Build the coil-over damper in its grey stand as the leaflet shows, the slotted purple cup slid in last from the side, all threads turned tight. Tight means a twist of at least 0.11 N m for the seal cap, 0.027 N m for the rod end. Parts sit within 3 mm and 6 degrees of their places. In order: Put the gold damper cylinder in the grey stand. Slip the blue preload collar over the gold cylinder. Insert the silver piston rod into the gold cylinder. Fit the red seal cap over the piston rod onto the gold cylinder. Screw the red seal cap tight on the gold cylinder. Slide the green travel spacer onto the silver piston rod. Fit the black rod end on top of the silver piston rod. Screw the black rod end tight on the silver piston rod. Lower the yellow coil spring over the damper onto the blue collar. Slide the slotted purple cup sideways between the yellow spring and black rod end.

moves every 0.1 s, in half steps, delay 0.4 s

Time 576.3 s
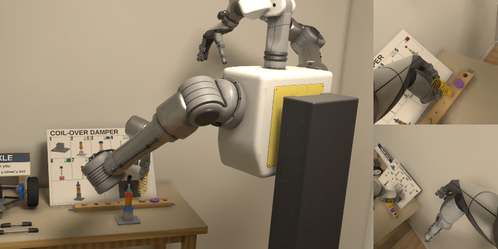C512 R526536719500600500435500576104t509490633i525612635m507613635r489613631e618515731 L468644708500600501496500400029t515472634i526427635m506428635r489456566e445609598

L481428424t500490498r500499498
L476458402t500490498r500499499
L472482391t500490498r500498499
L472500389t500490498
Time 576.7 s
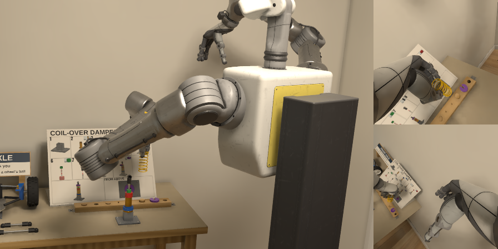C512 R526536719500600500435500576104t509490633i525612635m507613635r489613631e618515731 L467621705499600501496501400029t515472634i526427635m507428635r489456562e438600599

L473506399t500490498
L481514424t500490498
L487518453t500490498
L495514477t500490498
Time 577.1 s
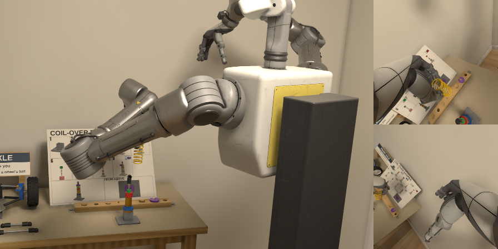C512 R526536719500600500435500576104t509490633i525612635m507613635r489613631e618515731 L463613687499600501496501400029t515472634i526427635m507428635r489454561e433599586

Lt500490498
Lt500490498
Lt500490498
Lt500490498
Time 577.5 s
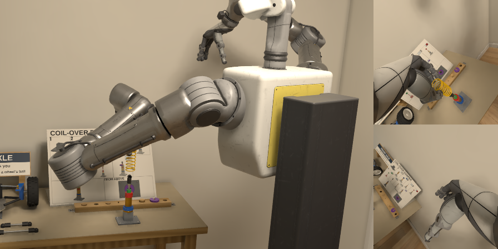C512 R526536719500600500435500576104t509490633i525612635m507613635r489613631e618515731 L458616671500600501496501400029t515472634i526427635m507428635r489453560e431600568

Lt500490498
Lt500490498
Lt500490498
Lt500490498
Lt500490498
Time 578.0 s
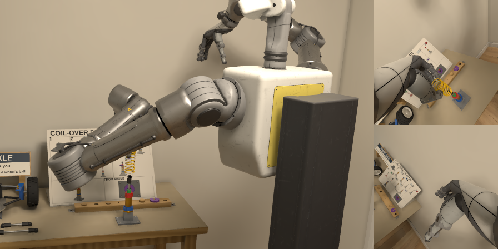C512 R526536719500600500435500576104t509490633i525612635m507613635r489613631e618515731 L458617670500600500496500400029t515472634i526427635m507428635r489453560e431600568

L502502498t500490498
L502516500t500490498
L500532500t501490498
L500546500500500498500t501490498
L500554500t501490498
L500558500t501490498
L500552502500498500500t501490498
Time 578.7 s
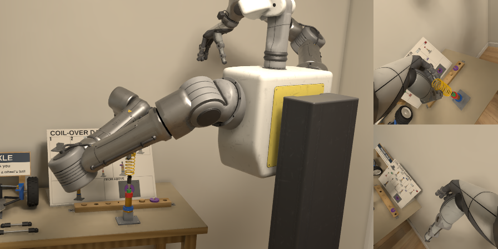C512 R526536719500600500435500576104t509490633i525612635m507613635r489613631e618515731 L458620671500600500496500400029t515472634i526427635m507428635r489453560e432602567

L500538500t501490498
L502524500500500500500
L502520498
L502522498
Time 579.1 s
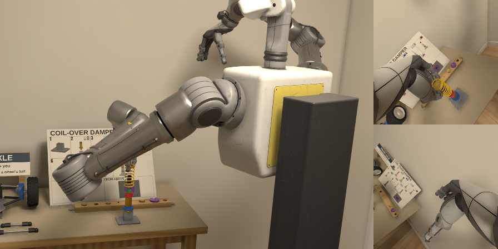C512 R526536719500600500435500576104t509490633i525612635m507613635r489613631e618515731 L458632671501600500496500400029t515472634i526427635m507428635r489453560e436608564

L502532498
L502542498
L502540498
L502532498
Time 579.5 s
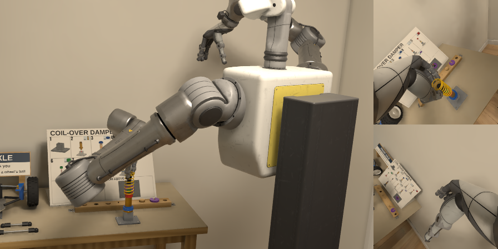C512 R526536719500600500435500576104t509490633i525612635m507613635r489613631e618515731 L458638671501600499496499400029t515472634i526427635m507428635r489453560e437610563

L500524498
L500518500
L500510500
L502504498
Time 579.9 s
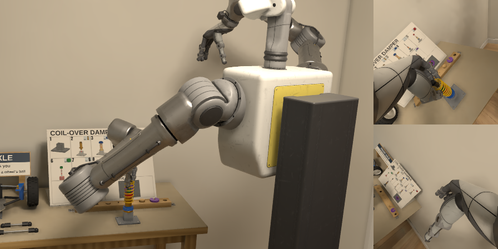C512 R526536719500600500435500576104t509490633i525612635m507613635r489613631e618515731 L458645671501600499496499400028t515472634i526427635m507428635r489453560e440613562

hold
hold
hold
Lt500495499i499503500m500502499
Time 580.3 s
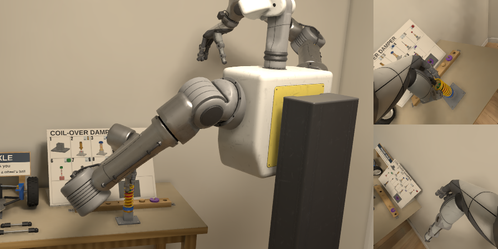C512 R526536719500600500435500576104t509490633i525612635m507613635r489613631e618515731 L458649671501600500496500400028t515472634i526427635m507428635r489453560e441615561

L500498500t500501500i500501500m500500501
Li500499500m500499500
L502496498m500499500
L502480498t500500499i500498500m500499500
L502460498t500501500m500498500
L500434498t499505500i500495500m500495500r500500501
L502418502500502500500t499506500i500494500m500492500r500502505
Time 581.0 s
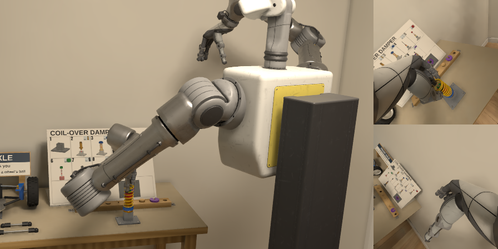C512 R526536719500600500435500576104t509490633i525612635m507613635r489613631e618515731 L458648672501600499496500400031t515474634i526426635m507427635r489453560e441615561

L516420526500512500500r500501505
L530438552500524500500r500501506
L541464575500538500500r500501505
L547486586500548500500r500502505
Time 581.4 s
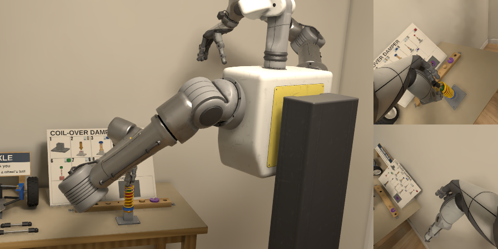C512 R526536719500600500435500576104t509490633i525612635m507613635r489613631e618515731 L458638671501600500496500400038t514477634i526422635m507423635r489453561e437610564

L551496590500554500500
L551498590502556500500r500501502
L549506588502556500500
L549520584502556500500
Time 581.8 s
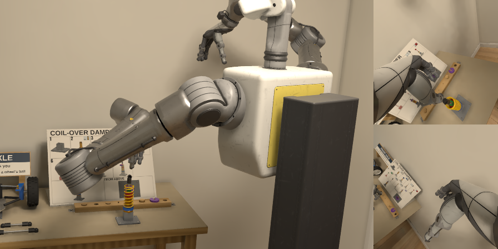C512 R526536719500600500435500576104t509490633i525612635m507613635r489613631e618515731 L464628684500600499476499403045t514480634i526419635m507418636r489455568e434602582

L538548569502556500500
L527574549504556499500
L516594524504556499500
L505600505502556500500
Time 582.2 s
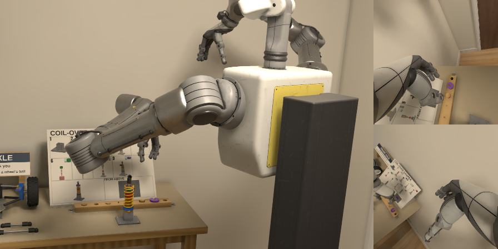C512 R526536719500600500435500576104t509490633i525612635m507613635r489613631e618515731 L473629701500600499443499418045t514480634i526419635m507418636r489457571e436596599

L500600498502554500500
L499590496502548500500
L501570496502538500500
L502546498502526502500
